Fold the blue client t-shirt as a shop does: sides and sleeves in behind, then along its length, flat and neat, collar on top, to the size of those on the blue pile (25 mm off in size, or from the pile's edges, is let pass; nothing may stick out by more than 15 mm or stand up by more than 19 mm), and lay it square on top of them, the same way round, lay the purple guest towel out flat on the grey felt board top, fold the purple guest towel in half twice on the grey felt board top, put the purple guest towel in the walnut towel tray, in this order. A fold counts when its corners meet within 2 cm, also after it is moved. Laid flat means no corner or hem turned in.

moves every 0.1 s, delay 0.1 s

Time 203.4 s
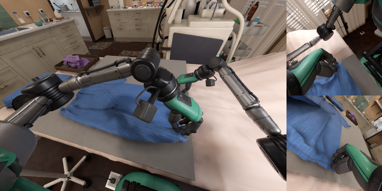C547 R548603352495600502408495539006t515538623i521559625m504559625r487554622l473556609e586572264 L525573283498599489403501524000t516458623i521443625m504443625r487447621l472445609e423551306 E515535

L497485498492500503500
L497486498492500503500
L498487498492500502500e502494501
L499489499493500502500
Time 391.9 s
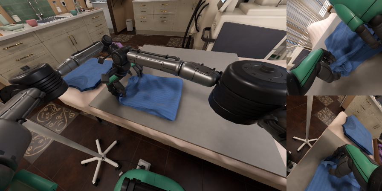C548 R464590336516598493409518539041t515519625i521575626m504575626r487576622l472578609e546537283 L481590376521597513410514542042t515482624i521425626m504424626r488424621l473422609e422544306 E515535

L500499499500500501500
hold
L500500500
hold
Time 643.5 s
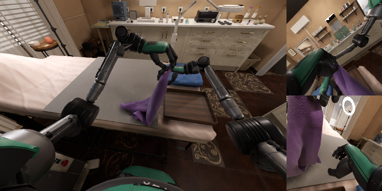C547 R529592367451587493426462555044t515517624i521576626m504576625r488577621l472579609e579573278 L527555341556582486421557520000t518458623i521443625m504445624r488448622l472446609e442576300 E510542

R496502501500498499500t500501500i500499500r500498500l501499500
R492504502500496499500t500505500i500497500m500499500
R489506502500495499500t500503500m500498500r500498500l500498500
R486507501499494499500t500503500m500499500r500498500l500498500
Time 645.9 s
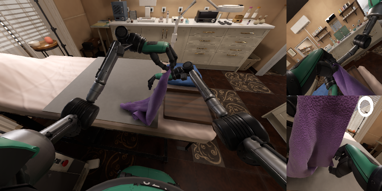C547 R515603360457588481414466538030t515524624i521569625m504570625r488570621l472572609e570573281 L527555341556582486421557520000t518458623i521443625m504445624r488448622l472446609e442576300 E510542

hold
hold
hold
hold
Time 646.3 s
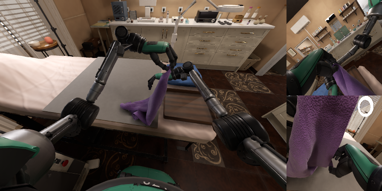C547 R515603360457588481414466538030t515524624i521569625m504570625r488570621l472572609e570573281 L527555341556582486421557520000t518458623i521443625m504445624r488448622l472446609e442576300 E510542

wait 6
R501500499t500502500i500498500m500498500r500498500l500498500
R501500498t500503500i500499500m500499500r500496500l500496500
R501501497t500501500m500499500r500498500l500498500
Rt500503500i500496500m500496500r500497500l500497500
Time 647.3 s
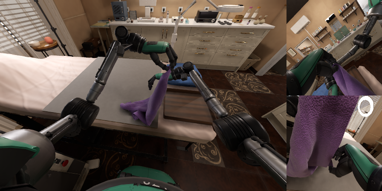C547 R515603360457588481414466538028t515526624i521568625m504569625r488568621l472570609e570573281 L527555341556582486421557520000t518458623i521443625m504445624r488448622l472446609e442576300 E510542

R500501498t500499500i500501500m500501500
Rt500504500i500498500m500499500l500498500
R500500499t500501500m500498500r500498500l500498500
R500500499t500503500i500496500m500496500r500498500l500498500
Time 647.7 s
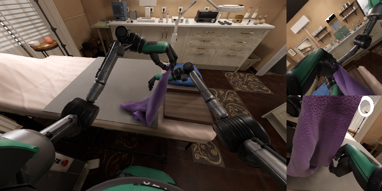C547 R515603359457588481414466538025t515527624i521567625m504568625r488565621l472567609e570574280 L527555341556582486421557520000t518458623i521443625m504445624r488448622l472446609e442576300 E510542

R501500499t500499500i500501500m500501500r500497500l500497500
Rt500505499i500498500m500500499r500497500l500497500
Rt500501500m500498500r500500501l501500500
Ri500499500m500499500r500499500l500499500
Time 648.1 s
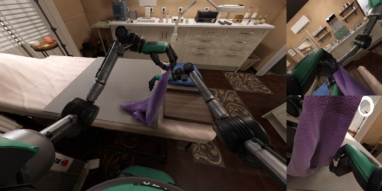C547 R516603359457588481414466538021t515529624i521565625m504566625r488562621l472564609e571574280 L527555341556582486421557520000t518458623i521443625m504445624r488448622l472446609e442576300 E510542

Rt500505499i500497499m500498500r500498500l500498500
Rt500500501i500499500m500499500r500501500l500501500
Rt500501500i500499500m500500501r500498500l500498500
Rt500506499i500497500m500499500r500497500l500497500
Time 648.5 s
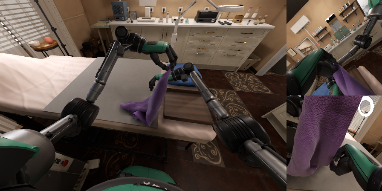C547 R516603359457588481414466538016t515532624i521562625m504563625r488562622l472564609e571574280 L527555341556582486421557520000t518458623i521443625m504445624r488448622l472446609e442576300 E510542

Rt500499500i500501500m500500501r500499500l500499500
R500500499t500503500i500499500m500499500r500498500l500498500
Rt500498501m500498500r500502500l500502500
Rt500502500m500499499r500498500l500498500
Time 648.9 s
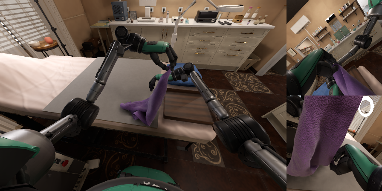C547 R516603359457588481414466538013t515534624i521561625m504563626r488559622l472561609e571574280 L527555341556582486421557520000t518458623i521443625m504445624r488448622l472446609e442576300 E510542

Rt500506498i500496499m500497499r500497500l500497500
R501500499t500499500i500501500m499500500r500499500l500499500
Rt500502500i500499500m500499500r500499500l500499500
R501500499t500497502i500501501r500501500l500501500
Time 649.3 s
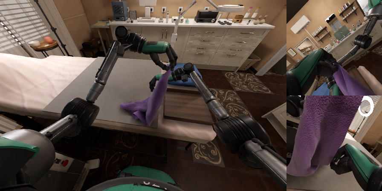C547 R516603359457588481414466538009t515536623i521560625m504561625r488558622l472560609e571575279 L527555341556582486421557520000t518458623i521443625m504445624r488448622l472446609e442576300 E510542

R501500499t500502501i500497501m500496501r500499500l500499500
R502500499i500496500
Rt500505500i500494500m500495500r500494500l500494500
R502500499t500505500i500494500m500494500
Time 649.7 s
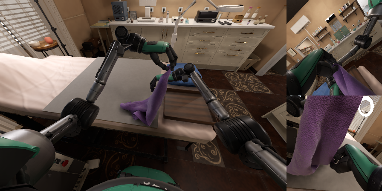C547 R516604359457588481414466538005t515537625i521557625m504558626r488557622l472559609e571575279 L527555341556582486421557520000t518458623i521443625m504445624r488448622l472446609e442576300 E510542

Rt500505500i500495500m500494500r500494500l501494500
Rt500507500i500493499m500494500r500494500l501494500
Rt500506499i500492498m500493499
Rt500509497i499494498m501496498
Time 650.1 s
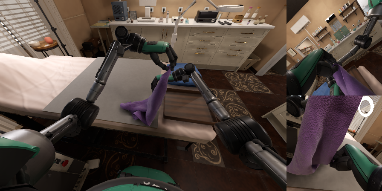C547 R517604358457588481414466538001t515538626i522554627m503553627r487549622l472551610e571575279 L527555341556582486421557520000t518458623i521443625m504445624r488448622l472446609e442576300 E510542

Rt500516495i499491497m501494497
Rt501522493i498489496m501493497
Rm500493497
Rt501521493
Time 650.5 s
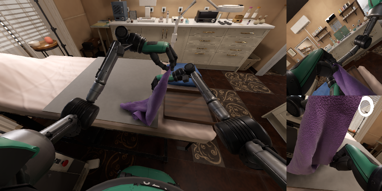C547 R517604358457588481414466538000t516539626i521552626m504551627r488547622l473549609e571575279 L527555341556582486421557520000t518458623i521443625m504445624r488448622l472446609e442576300 E510542

hold
Rt501521493
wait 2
R500499501i500488496
R500499503
R501498506
R501497508
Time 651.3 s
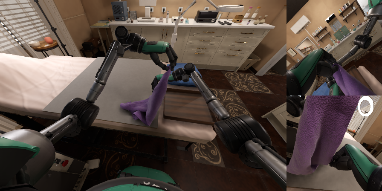C547 R517604359457588481414466538000t517539626i522553626m503550626r488547622l473549609e571574280 L527555341556582486421557520000t518458623i521443625m504445624r488448622l472446609e442576300 E510542

R502496509
R502496510
R502496510
R501496509
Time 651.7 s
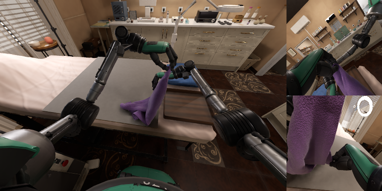C547 R518602363457588481414466538000t517539626i523552626m503550626r488547622l473549609e569570283 L527555341556582486421557520000t518458623i521443625m504445624r488448622l472446609e442576300 E510542

R501497506
R501498504
hold
hold
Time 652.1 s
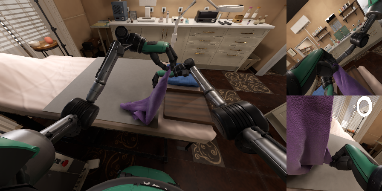C547 R518601366457588481414466538000t517539626i523552626m503549626r488547622l473549609e567565286 L527555341556582486421557520000t518458623i521443625m504445624r488448622l472446609e442576300 E510542

R500500500
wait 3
R499497501 L497497500
R498495502501501501500 L494495501
R496491504501503501500 L490491502
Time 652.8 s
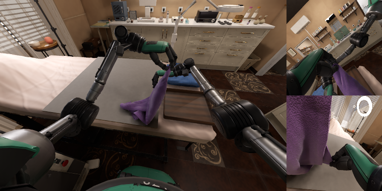C547 R518601366457588481414466538000t517539626i523553626m503549626r488547622l473549609e566565286 L526555341556582486421557520000t518458623i521443625m504445624r488448622l472446609e442576300 E510542

R495489505501504501500 L486490503500500499500
R494485506501504501500 L483487504
R493484506502504501500 L481486504499499499500
R493483507502505502500e505500499 L480485505499499499500
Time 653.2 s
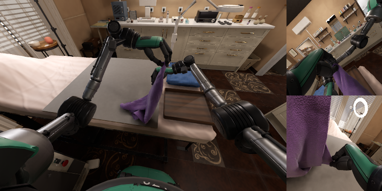C547 R516596368455588485416464541000t517539626i523553626m503549626r488547622l473549609e567565286 L520550343557581486421558520000t518458623i521443625m504445624r488448622l472446609e440575301 E510542

R494483507502505502500 L480485505
R494482507502505501500 L481485505500500499500
R494482506502505501500 L480485505500500499500
R494482505501505502500 L479485505500500499500
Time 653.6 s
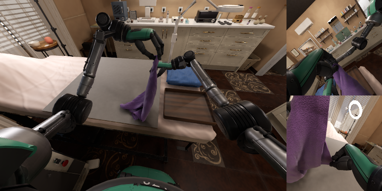C547 R513588372452587491420461546000t517540626i523553626m503549626r488547622l473549609e568565286 L512544345558580486422560519000t518458623i521443625m504445624r488448622l472446609e437572302 E510542

R495482505502505502500 L480486506500499499500
R495482505502506501500 L481486506499499499500
R495482504502506501500 L480486506499499498500
R495481504503508501500 L480486505
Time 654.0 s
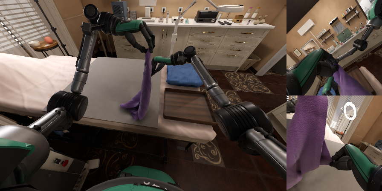C547 R511581374450587497425458551000t517540626i523553626m503549626r488547622l473549609e569566285 L504538348560579486423561518000t518458623i521443625m504445624r488448622l472446609e434569303 E510542

R495480504504510500500 L480486505500498499500
R495480503504510500500 L480486506500497499500
R495480502504510500500 L480486506500498498500
R495480502504510501500 L480486506500498498500
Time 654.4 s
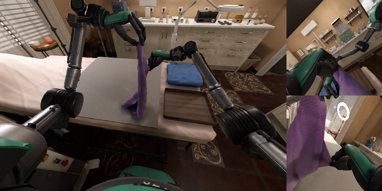C547 R509573376450586508432455559000t517540626i523553626m503549626r488547622l473549609e571568283 L495533350562578488424563515000t518458623i521443625m504445625r488448622l472446609e431566304 E510542

R496480503504510500500e511499497 L480486506500498499500
R496480503504510500500e515495498 L480486506500498499500
R496480502505511500500e513495498 L481487506499498499500
R497481501504511500500e508499498 L482488507499497498500
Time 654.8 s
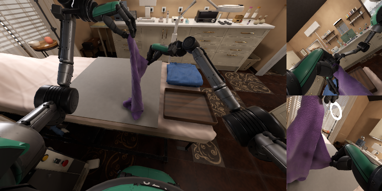C547 R507565378452585520442452565000t517540626i523553626m503549626r488547622l473549609e575568282 L487527353564576489425565513000t518458623i521443625m504445625r488448622l472446609e428562305 E510542

R497482501504511500500e504500498 L482489507500497498500
R497484500504510500500e503501499 L483493507500497499500
R498483500504510500500 L485493508500498499500
R499486499504511499500 L486495508500498499500
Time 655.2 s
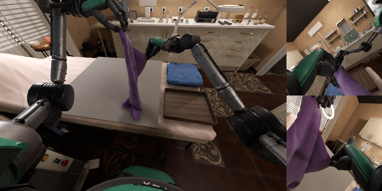C547 R506557379456584532452448571000t517540626i523553626m503549626r488547622l473549609e578567282 L480523356566575491426566510000t517457623i521443625m504445625r488448622l472446609e425559305 E510542

R500486499504511498500 L487496508500498500500
R500488498503511498500 L488497508500497500500
R499487498503510498500 L488496508500497500500
R499488498504510498500 L488497508
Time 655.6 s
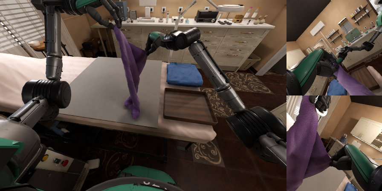C547 R506552378464583543463445575000t517540626i523553626m503549626r488547622l473549609e578568281 L475522360567574493426567507000t517457623i521443625m504445625r488448622l472446609e423557306 E510542

R500488498504511497500 L489497508500498500500
R500488498503511498500 L490497509500497500500
R501488498503511498500e500494503 L490498509
R501490498504511498500e504490504 L490499509500498500500
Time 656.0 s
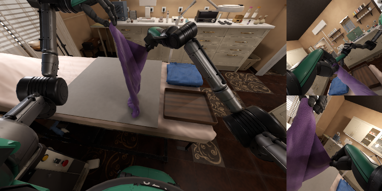C547 R506547378474582551473443577000t517540626i523553626m503549626r488547622l473549609e576568282 L470520363567574495426567504000t517457623i521443625m504445625r488448622l472446609e422554306 E510542

R502491497504510497500e502492503 L492498509501497500500
R501493497503509498500e497497503 L493498508
R501493497502508498500 L494499507500498501500
R501495497502507498500 L496499506
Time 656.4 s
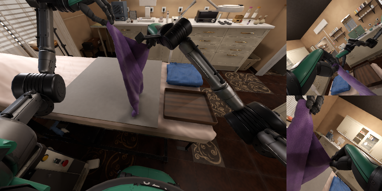C547 R507544377484580558482440578000t517540626i523553626m503549626r488547622l473549609e576565283 L467520367567574498426567503000t517457623i521443625m504445625r488448622l472446609e421551307 E510542

R501496498502505499500e501494502 L497499505500499500500
R501498499
hold
hold
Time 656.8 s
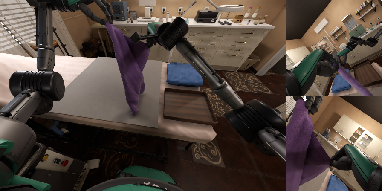C547 R508542377489579561486438577000t517540626i523553626m503549626r488547622l473549609e576564284 L466520369567574498426567502000t517457623i521443625m504445625r488448622l472446609e421549307 E510542

hold
hold
hold
hold
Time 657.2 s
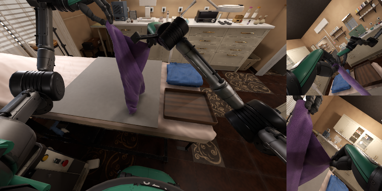C547 R508542377489579561486438577000t517540626i523553626m503549626r488547622l473549609e576564284 L466520369567574498426567502000t517457623i521443625m504445625r488448622l472446609e421549307 E510542

hold
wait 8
R500498499 L500498499
R500492499e490502497 L500491499e502493499
R500482498e482499494 L500482498e506483499
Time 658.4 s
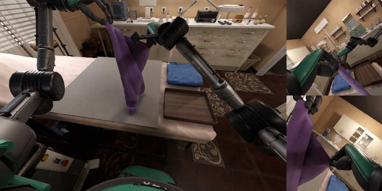C547 R508542377489579561486438577000t517540626i523553626m503549626r488547622l473549609e576563284 L466520369567574498426567502000t517457623i521443625m504445625r488448622l472446609e421549307 E510542

R500474498e479492493 L499474498501500500500e509474499
R500472498e480487494 L500472498e510471499
R500476499e484486494 L500475499e508473499
R500481501e487486493 L500480500e506476498
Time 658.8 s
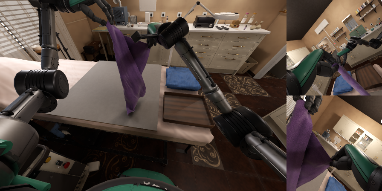C545 R508540379488579560486438577000t517540626i523553626m503549626r488547622l473549609e569569285 L466518371567574499426567502000t517457623i521443625m504445625r488448622l472446609e425547310 E510542

R500483502e487487493 L500483502e505477497
R500486501e486489492 L500486502e505479497
R501493500e487495492 Le505487498
Re492500495 L500499500
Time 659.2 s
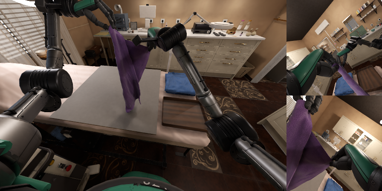C544 R509542382488579560486438577000t517540626i523553626m503549626r488547622l473549609e564573284 L467520374567574499426567502000t517457623i521443625m504445625r488448622l472446609e428547311 E510542

hold
R500500501 L501500501
hold
hold
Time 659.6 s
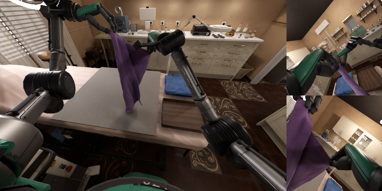C544 R509545383488579560486439578000t517540626i523553626m503549626r488547622l473549609e562575284 L467522375567574499426567502000t517457623i521443625m504445625r488448622l472446609e429548312 E510542

hold
R500496497500501499500
R501493496501503499500e505495503
R502489495502504499500e510490505 L499499500
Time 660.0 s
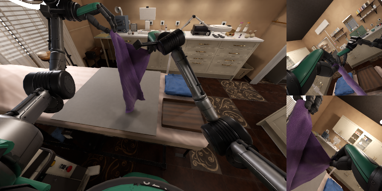C544 R509544383489579560486439578000t517540626i523553626m503549626r488547622l473549609e562575284 L467522375567574499426567502000t517457623i521443625m504445625r488448622l472446609e429548312 E510542

R503487495502505499500e512487506 L499500500499500500500
R503483492503507498500e511484507
R503481491503508497500e511482508 L499500499
R503480491503508497500e509480508 L498500499
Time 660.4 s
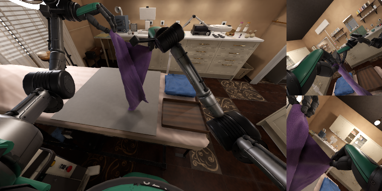C544 R510539380495577564490436577000t517540626i523553626m503549626r488547622l473549609e566570286 L467522375567574498426567501000t517457623i521443625m504445625r488448622l472446609e428548312 E510542

R503481491503508497500e508479508
R503480490503508498500e507479507 L498500500
R504481491503509498500e502482507 L498501500
R504481491503509497500 L498501500
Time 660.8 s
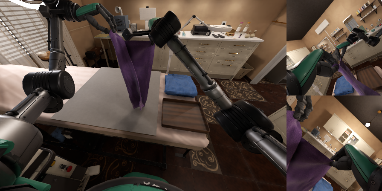C544 R512531377506574567497433574000t517540626i523553626m503549626r488547622l473549609e570562289 L466522375567574498426567501000t517457623i521443625m504445625r488448622l472446609e428548312 E510542

R503482491502508497500 L498501500
R503482491502508497500m501496498 L498501500
R503485492502507497500 L498501499
R502488494501505498500 L499501499
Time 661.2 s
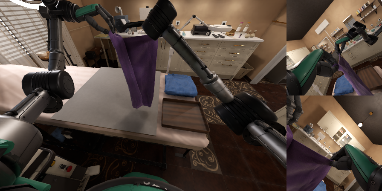C544 R514523373517571568503431572000t517540626i523553626m503548625r488547622l473549609e568556291 L465523375567574498426567502000t517457623i521443625m504445625r488448622l472446609e428548312 E510542

R502492496501504499500 L499500500
R501495498
hold
hold
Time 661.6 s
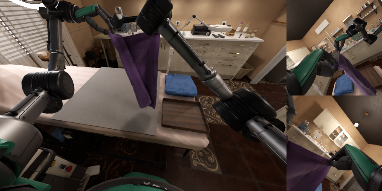C544 R515520371523570568506429570000t517540626i523553626m504548625r488547622l473549609e566554292 L465523375567574498426567502000t517457623i521443625m504445625r488448622l472446609e428548312 E510542

hold
hold
hold
L499499499
